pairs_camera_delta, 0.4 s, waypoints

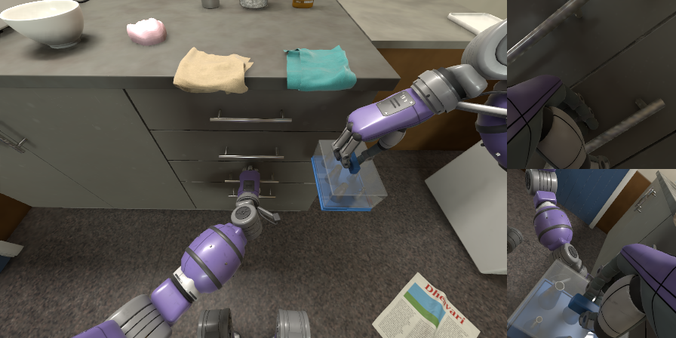R 199 -18 370, 0 58 81, -100 0 0, 8, tips 15 37 123, 22 60 124, 6 60 124, -10 43 56. L 0 48 682, 1 8 100, -1 100 -8, 36, tips 15 -22 124, 21 -72 125, 4 -73 125, -12 -72 121. Base. Head 0 54. Camera 1102, 0 -58 -81

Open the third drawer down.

R: position x=+0 y=-1 z=-1 grip=-8 thumb thumb_x=+3 thumb_y=+31 thumb_z=-16 index index_x=-2 index_y=-18 index_z=-8 middle middle_x=-1 middle_y=-15 middle_z=-8 ring ring_x=+0 ring_y=+0 ring_z=+0 | L: position x=-1 y=+1 z=+11 rotation rx=+0.0 ry=+0.3 rz=+0.4 grip=-5 thumb thumb_x=+0 thumb_y=-6 thumb_z=-1 index index_x=+0 index_y=+3 index_z=+0 middle middle_x=+0 middle_y=+1 middle_z=+0 ring ring_x=+0 ring_y=-1 ring_z=+0 | base forward=+0 left=+0 turn_left=+0.0 | head pan=+0.0 tilt=-0.1
